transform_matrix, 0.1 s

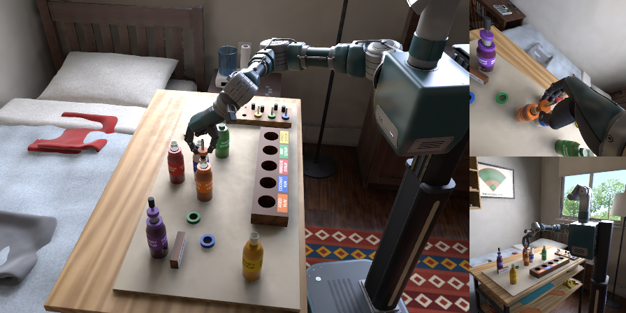R 594 -89 208, 0 0 -100, 98 -19 0, 23, tips 15 27 124, 24 65 125, 6 65 125, -10 43 56, -22 41 51. Base. Camera 630 845 934, -11 -77 -63, -99 13 2
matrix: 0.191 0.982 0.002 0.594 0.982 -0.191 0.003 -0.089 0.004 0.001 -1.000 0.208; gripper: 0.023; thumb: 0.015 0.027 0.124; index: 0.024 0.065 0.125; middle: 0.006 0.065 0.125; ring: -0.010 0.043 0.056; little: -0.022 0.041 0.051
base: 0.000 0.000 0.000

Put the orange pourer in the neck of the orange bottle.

matrix: 0.191 0.982 0.002 0.594 0.982 -0.191 0.002 -0.089 0.003 0.001 -1.000 0.194; gripper: 0.008; thumb: 0.016 0.036 0.122; index: 0.023 0.060 0.124; middle: 0.006 0.061 0.123; little: -0.021 0.041 0.052
